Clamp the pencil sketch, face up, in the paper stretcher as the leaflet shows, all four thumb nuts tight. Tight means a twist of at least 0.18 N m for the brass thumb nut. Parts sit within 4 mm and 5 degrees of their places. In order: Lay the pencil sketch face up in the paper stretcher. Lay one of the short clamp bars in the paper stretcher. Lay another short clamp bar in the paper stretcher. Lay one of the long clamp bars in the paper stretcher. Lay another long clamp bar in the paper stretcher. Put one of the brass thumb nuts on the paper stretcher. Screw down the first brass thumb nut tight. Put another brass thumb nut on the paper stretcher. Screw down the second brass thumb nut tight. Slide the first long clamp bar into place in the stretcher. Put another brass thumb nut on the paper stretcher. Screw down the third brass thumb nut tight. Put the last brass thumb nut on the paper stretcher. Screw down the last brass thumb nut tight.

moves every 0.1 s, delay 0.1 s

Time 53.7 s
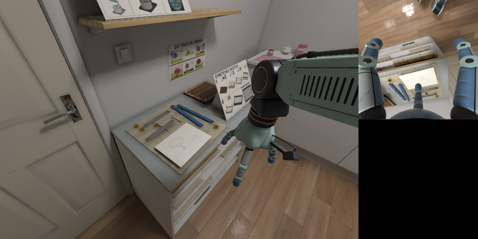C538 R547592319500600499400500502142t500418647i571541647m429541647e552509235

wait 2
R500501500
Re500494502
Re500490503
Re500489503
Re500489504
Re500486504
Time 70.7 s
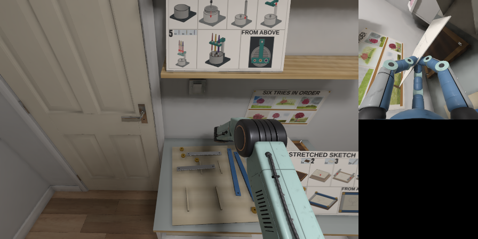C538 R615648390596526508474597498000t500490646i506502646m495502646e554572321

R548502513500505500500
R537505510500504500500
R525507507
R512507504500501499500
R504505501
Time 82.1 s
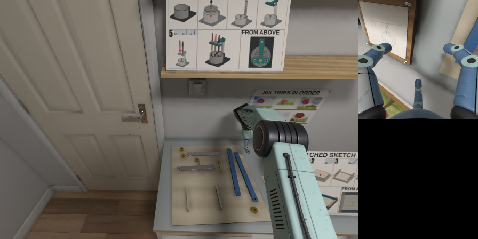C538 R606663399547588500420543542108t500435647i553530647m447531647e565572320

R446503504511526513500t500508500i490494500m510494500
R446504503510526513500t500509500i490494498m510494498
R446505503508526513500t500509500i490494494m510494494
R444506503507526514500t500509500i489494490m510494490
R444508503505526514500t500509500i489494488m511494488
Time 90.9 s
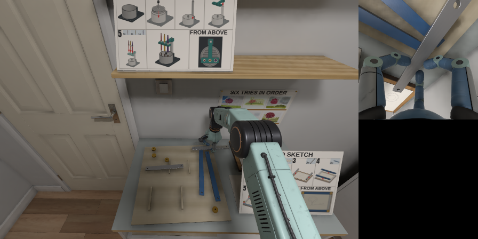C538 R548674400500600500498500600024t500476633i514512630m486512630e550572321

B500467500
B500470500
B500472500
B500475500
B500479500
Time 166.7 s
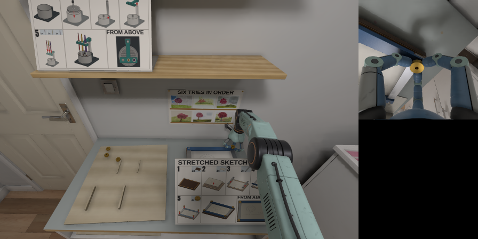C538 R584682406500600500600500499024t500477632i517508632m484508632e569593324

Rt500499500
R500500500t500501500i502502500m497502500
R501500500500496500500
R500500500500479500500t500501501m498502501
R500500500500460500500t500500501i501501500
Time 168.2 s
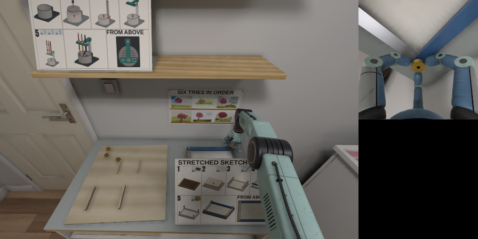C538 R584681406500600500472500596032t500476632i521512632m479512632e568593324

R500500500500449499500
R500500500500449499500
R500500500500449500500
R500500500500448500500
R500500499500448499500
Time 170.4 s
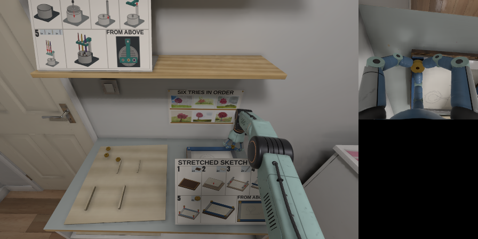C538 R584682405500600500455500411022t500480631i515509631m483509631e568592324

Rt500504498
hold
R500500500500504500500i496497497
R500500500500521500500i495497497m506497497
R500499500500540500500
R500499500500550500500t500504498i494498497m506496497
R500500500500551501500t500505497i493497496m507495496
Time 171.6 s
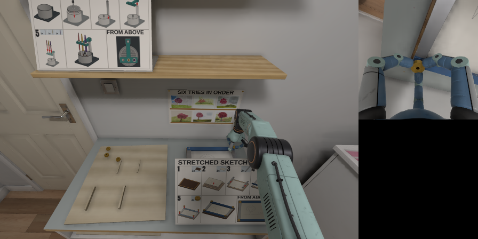C538 R583682406500600500404500527021t500481631i516508631m484510631e568592324

R501499501501551500500
R501500500501551501500
R501500500500551501500
R501500500500551500500
R501499500500552500500
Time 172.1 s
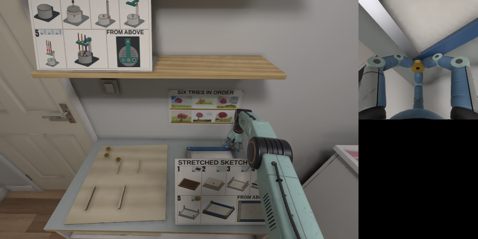C538 R583682406500600500468500595021t500481631i516508631m484510631e568592324

R502499500500551501500
R502500500501551501500
R502500499501551500500i491498495m506493495
R501499499500552500500
R501499499500552500500
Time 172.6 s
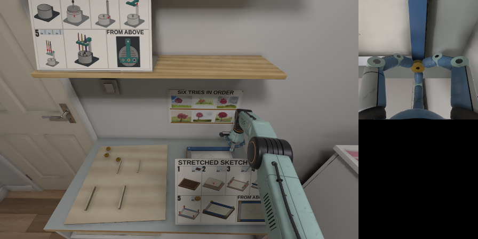C538 R584682406500600500559500581021t500481631i516508631m484510631e569592324

R501499499500552500500
R501499499500551501500
R501499499500548501500t500504498i493499497m505496497
R501499499500530500500t500501499i498499499m502498499
R500499499500510500500t500499500i501501500m499501500
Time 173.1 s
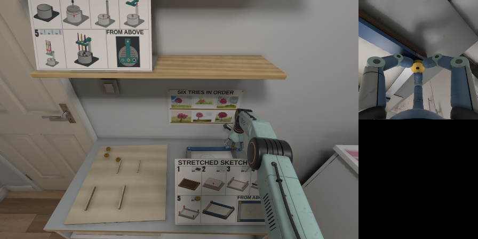C538 R584682406500600500600500500021t500480631i516508631m484509631e569593324

R500500499t500497500i503502500m497502500
R500500499500500500500t500497500i503502500
hold
R500500500
Rt500499500i501501500m498500500
R500500500500496500500t500499501i501501501m498501501
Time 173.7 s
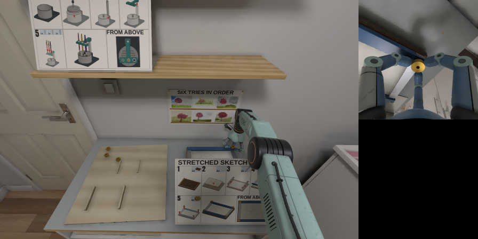C538 R584682406500600500600500499029t500477631i519510631m481511631e569593324

R500500500500478500500t500499501i501502501
R500500500500460500500i501501501
R500500500500451499500i501501501
R500499500500449499500
R500499500500449500500
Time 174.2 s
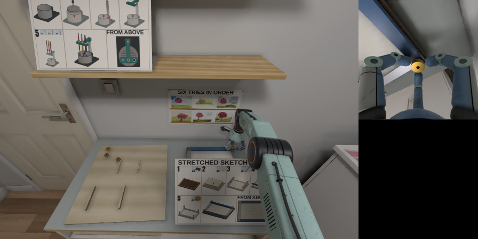C538 R584682406500600500588500548032t500476632i520512632m479512632e568592324

R500499500500449500500
R500499500500448500500
R500499501499449500500
R500500500499449499500
R500500500500448499500
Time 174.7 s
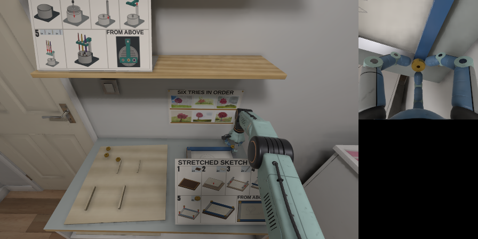C538 R584681406500600500501500600032t500476632i521512633m479512632e568592324

R499499500500449500500
R500500500500449500500
R500500500500449500500
R500500500500449499500
R500500500500448499500
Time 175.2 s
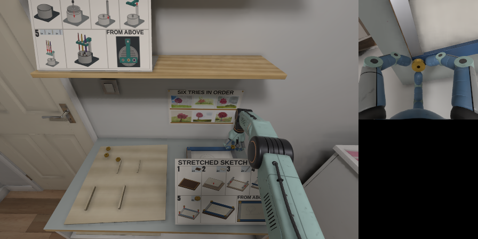C538 R584681406500600500424500565032t500476632i521512633m479512632e569592324

R499500500499448499500
R500500499499449500500
R500500499500449500500
R500500500500449500500
R500500500500449499500
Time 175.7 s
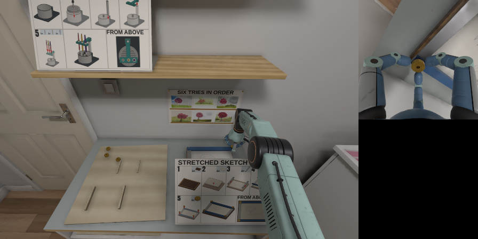C538 R584681405500600500403500475032t500476632i521512633m479512632e568591324

R500500500500448499500
R500499500500452500500
R500500500500471500500
R500500500500490500500
R500500500
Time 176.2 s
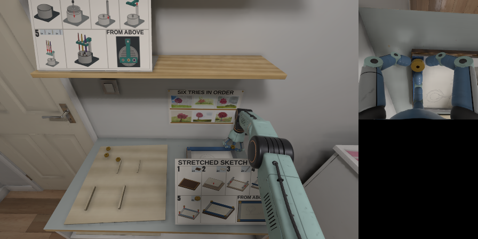C538 R584681405500600500454500411032t500476632i521512633m479512632e568591324

R500500500500500500500t500505500i496497500m504498500
hold
Rt500505500i496497500m504497500
Rt500499499i499500499m500499499
Rt500501498i497499497m503498497
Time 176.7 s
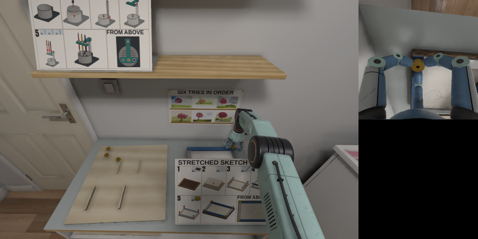C538 R584681406500600500455500411024t500480633i517509633m482511633e568591324

Rt500503497i495497496m505497496
Rm505497497
Rt500504498i495497497m505497497
Rm505497498
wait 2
Ri496497498
R501500500500512500500
R501500500500532500500
R500500500500546500500m505497497
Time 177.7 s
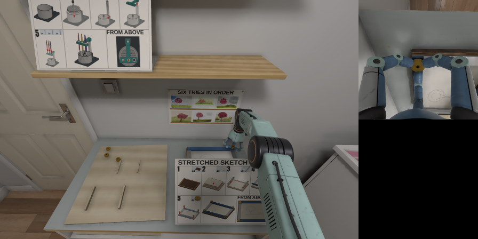C538 R584681406500600500443500417022t500480631i516509631m484510631e568591324

R500500500500551500500t500504498i494497496m506496496
R500500500500551501500t500505498i493496496m507495496
R501500500500551501500t500505497i492496495m508495495
R501500500500552500500
R501500500500551500500m507495495
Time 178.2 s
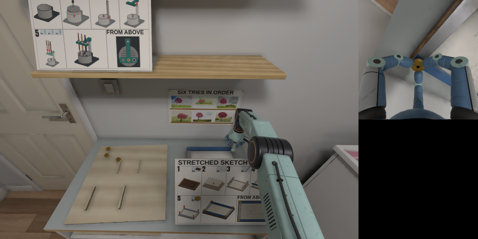C538 R584681406500600500400500498021t500481631i516509631m484510631e568592324

R500500500500552500500
R500500500500552500500
R501500500501551500500
R501500500501551500500
R501500500500551501500
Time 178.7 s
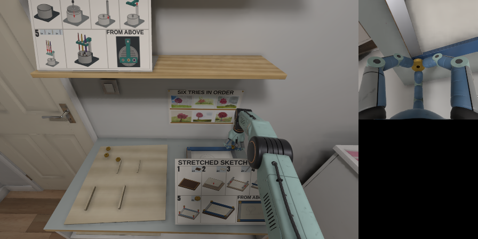C538 R584681406501600500442500582021t500481631i516508631m484510631e568592324

R501500500500551501500
R501500500500552500500
R500500500501552500500
R500500500501551500500
R501500500500551501500
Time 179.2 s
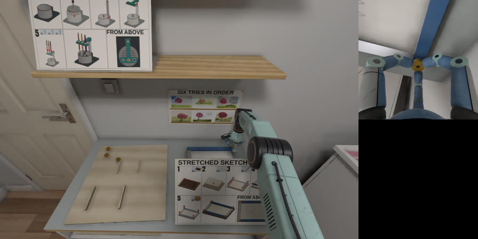C538 R584681406500600500543500590021t500481631i516508631m484509631e568592324

R501500500500551501500
R500500500500551500500
R500500500500551500500
R500500500501551500500
R500500500501540500500t500503499i496498498m503498498
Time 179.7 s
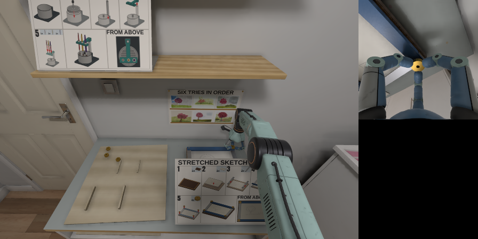C538 R584681406500600500597500525021t500480631i516508631m484509631e569593324

R500500500500519500500t500501500i500500501m501500500
Rt500498500i502501500m498501500
Rt500496500i503502500m497502500
R500500500500500500500
hold
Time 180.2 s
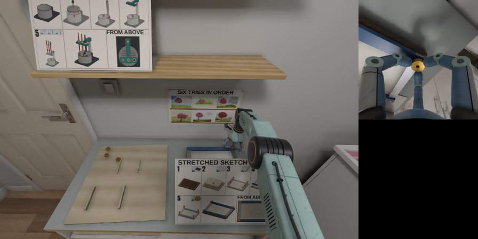C538 R584681406500600500600500499026t500478632i518509631m482511631e569592324

Ri502502500m498501500
Ri502502501m498501501
R500500500500488500500t500499501
R500500500500468500500
R500500500500454500500m499500501
R500500500500449500500
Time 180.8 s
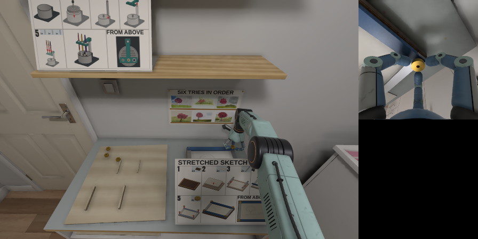C538 R584681406500600500595500530032t500475632i521512632m480512632e569592324

R500500500500449499500
R500500500500448499500
R500500500499449500500
R500500500499449500500
R500501500500449500500
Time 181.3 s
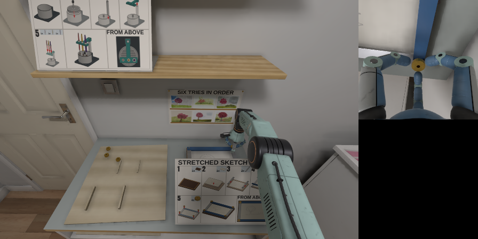C538 R584681406500600500520500598032t500475633i521512632m479512632e569592324

R499500500500449500500
R499500500500448499500
R500500500500449499500
R500500500500449500500
R500500500499449500500
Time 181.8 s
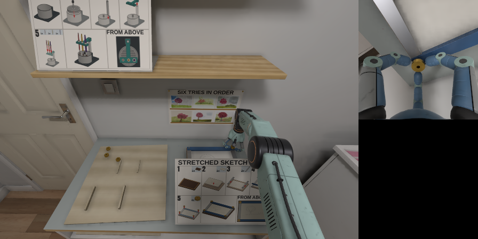C538 R584681406500600500438500579032t500475633i521512632m479512632e568591324

R500500500500449499500
R500500500500449499500
R500500499500449500500
R500500499500449500500
R500500500500449499500
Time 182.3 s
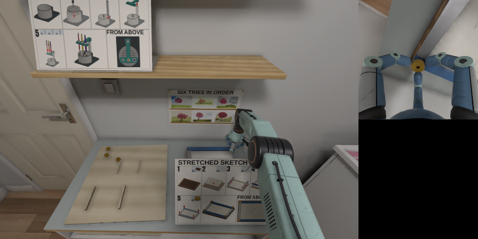C538 R584681405500600500401500484032t500475633i521512632m479512632e568591324

R500500500500448499500
R500500500499448500500
R500499500500449500500
R500500500500460500500
R500500500500481500500
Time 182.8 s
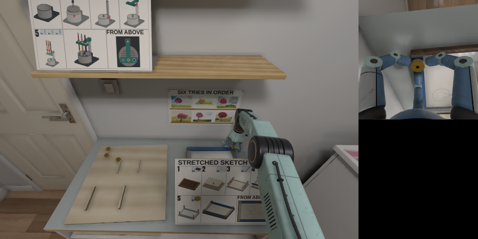C538 R584681405500600500447500415032t500475633i521512632m479512632e568591324

hold
hold
Rt500506500i496498500m504498500
hold
Ri496498500m504498500
Rt500499499i499500499m501500499
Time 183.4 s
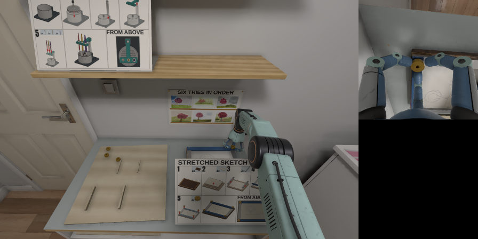C538 R584681405500600500455500411026t500479633i518511632m481511632e569591324

Rt500502498i496498498m504498498
Rt500505496i493496495m507496495
Rt500507496i491494494m509494494
hold
Rt500507497i491495495m509495495
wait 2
Rm509494494
hold
R500500500500511500500
R500500500500532500500
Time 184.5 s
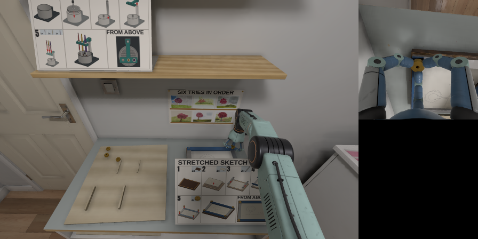C538 R584681405500600500455500411021t500481632i515509631m484509631e569591324

R500500500500546500500
R500500500500550500500
R500500500500551500500
R500500500500552500500
R500500500500552500500
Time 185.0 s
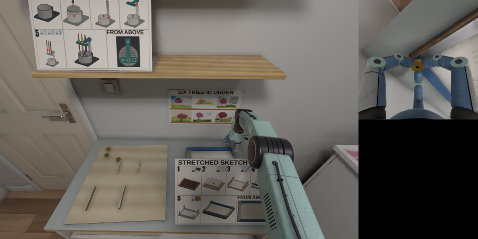C538 R583681405500600500402500479021t500481632i515509631m484510631e568591324

R501500500500551500500
R501500500500551501500
R501500500500552501500
R501500500500551500500
R501500500500551500500
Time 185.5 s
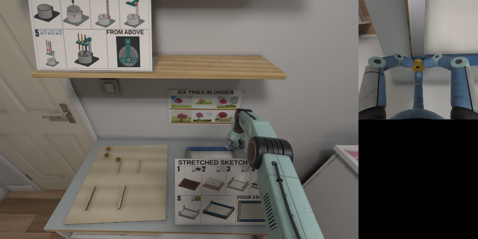C538 R584681406500600500421500561021t500481632i516509631m484510631e568592324

R501500500501551500500
R501500500501552500500
R501499500500551501500
R501499500500551501500
R501500499500551500500
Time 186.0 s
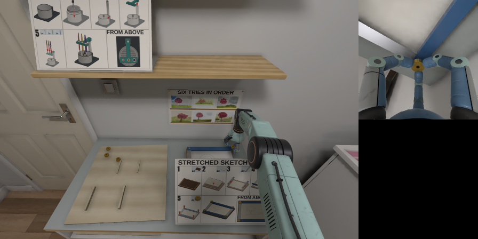C538 R584681406500600500506500600021t500481632i516509632m485510632e568592324

R501500499500552500500
R501500499500551500500
R500500499501552500500
R500500499501551500500
R500500499500552501500
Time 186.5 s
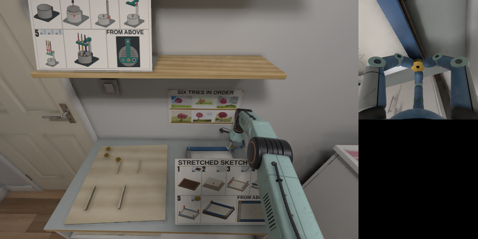C538 R584681406500600500585500552021t500481632i516509632m485510631e568592324

R500500499500540501500t500503498i495498497m504496497
R500500499500519500500t500500499i499500500m501500500
Rt500498500i502501500m498501500
R500500500500500500500t500496500i503502500m496502500
Ri503502500m496502500
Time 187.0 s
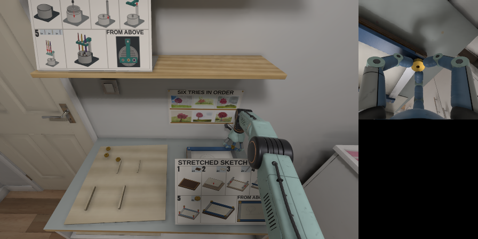C538 R584681405500600500600500499023t500480632i517510632m485511632e568592324

hold
Rt500499500i502501500m498501500
Rt500499500m498500500
R500499500500489500500t500499501m498500501
R500500500500468500500
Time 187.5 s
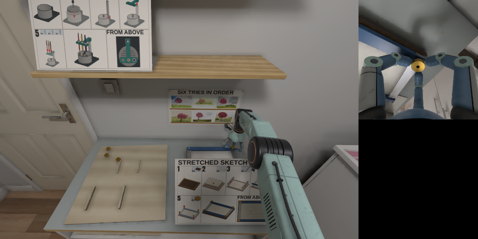C538 R584681406500600500600500501031t500476632i521512632m480512632e569592324

R500500500500453500500
R500500500500449500500
R500500500500449499500i500501501
R500500500500449499500
R499500501500449500500
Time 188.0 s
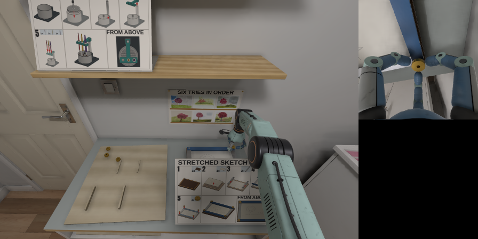C538 R584681406500600500564500577032t500476633i521512632m479512633e568592324

R500500501499449500500
R500500500499449499500
R500500499500449500500
R499500500500448500500
R500500500500449499500
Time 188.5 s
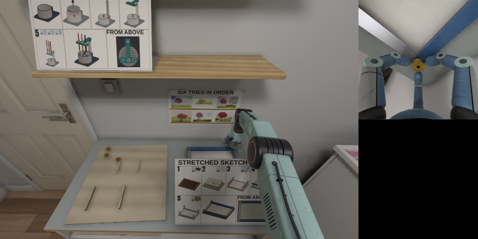C538 R584681406500600500473500596033t500476633i521513633m479512633e569592324

R500500500500449499500
R500500500500449500500
R500500500499448500500
R500500500499448499500
R499500500500449499500
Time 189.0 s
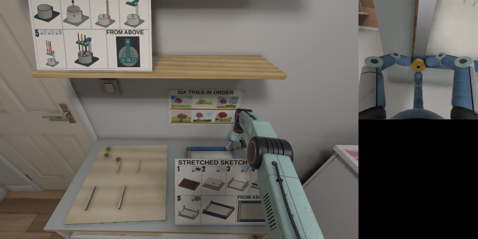C538 R584681406500600500405500532033t500476633i521513633m479512633e568592324

R499500499500449500500
R500500499500449500500
R501500500500449500500
R500500500500448500500
R500500500500448499500
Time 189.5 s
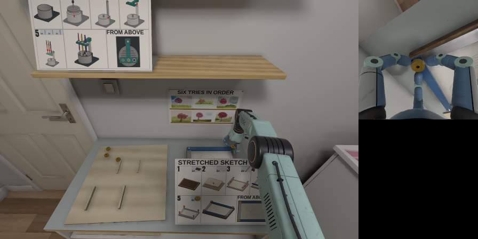C538 R584681406500600500420500440033t500476633i521513633m479512633e568591324

R500500500500460499500
R500500500500481500500
hold
hold
Rt500505500i495497500m504497500
hold
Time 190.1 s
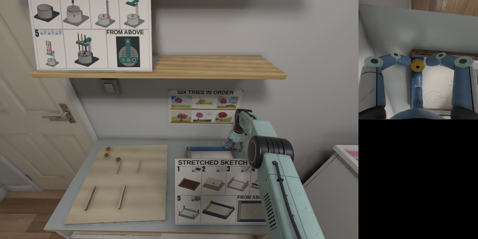C538 R584681405500600500455500411033t500476633i521513633m479512633e568591324

Rt500505500i495497500m504497500
Rt500500499i499499499m501500499
Rt500502498i497498497m503498498
Rt500504497i494496495m506497496
R500500500500512500500m506497496
R500499500500532500500t500506497i493496496m507496496
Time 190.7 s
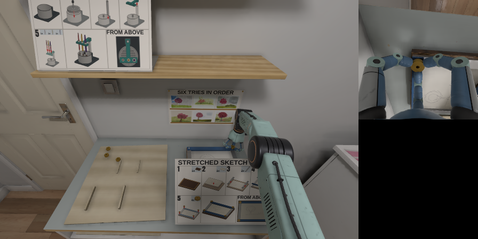C538 R584682405500600500455500411023t500480632i516510632m484509632e568591324

R500499500500546500500m506496497
R500499500500551500500
R500499500500552500500t500506497i492496495m507495495
R500499500500552500500i490496494m508494494
R500499500500552501500t500507496m509493494
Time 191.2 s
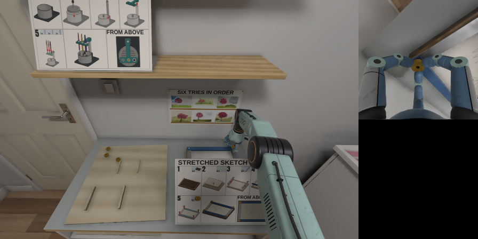C538 R584682405500600500404500471021t500481632i516509632m484510632e568592324

R500499501501551501500
R500499501501551500500
R500499500500551500500
R500499500500551501500
R501499500500552501500
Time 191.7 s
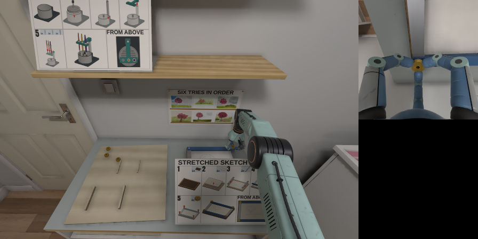C538 R583682406500600500422500562021t500481632i516509632m484509632e568592324

R501499500500552500500
R501499500500552500500t500506497i491496495m508494495
R501499500500552500500
R501499500501552500500
R501500500501552500500t500505497i491497495m507494495
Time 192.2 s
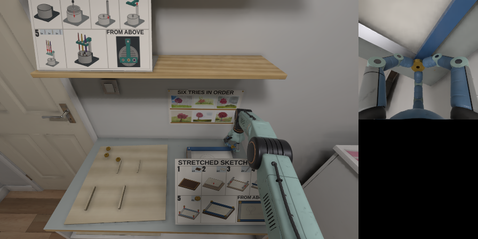C538 R584681406500600499508501600021t500481632i516509632m485509632e568593324

R501500500500552501500m506494495
R501500499500540501500i492498496
R501500499500519500500
hold
R500499499500500500500
